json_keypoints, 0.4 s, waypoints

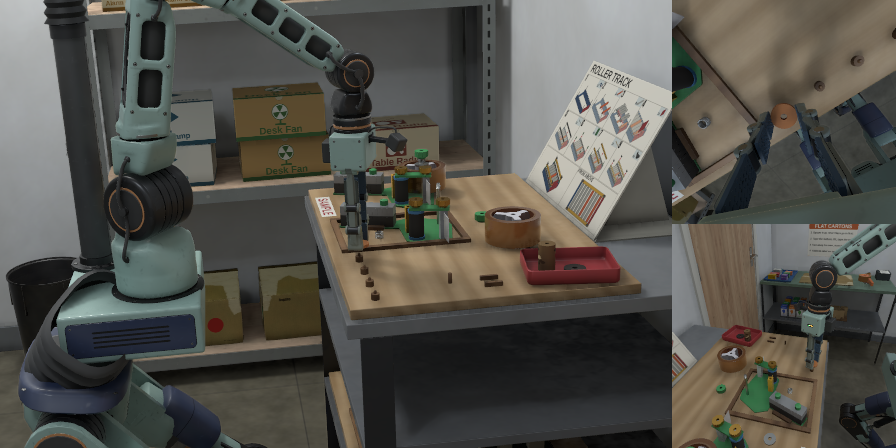R 371 61 68, 1 0 -100, -34 -94 0, 34. Base. Camera 160 -1558 614, 10 95 -31, 99 -12 -5
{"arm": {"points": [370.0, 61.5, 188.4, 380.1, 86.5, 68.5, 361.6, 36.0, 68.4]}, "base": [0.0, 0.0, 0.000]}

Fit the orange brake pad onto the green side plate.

{"arm": {"points": [407.4, 97.8, 244.8, 415.3, 120.6, 124.8, 400.1, 75.0, 124.8]}, "base": [0.0, -0.1, 0.000]}
